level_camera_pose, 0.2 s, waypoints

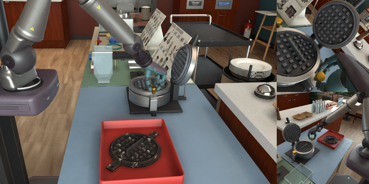R 79 458 992, 0 100 0, 88 0 47, 20, tips 15 28 124, 25 63 126, 6 62 125, -10 43 56, -22 42 51. Base. Camera 581, 1 44 90, 100 -2 0
R520614498500600500588500547020t500500500i500500500m500500500r500500500l500500500 B500500500

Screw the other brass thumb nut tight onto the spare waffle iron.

R520616498500600500588500547006t503521494i497488496m500493497l501499500
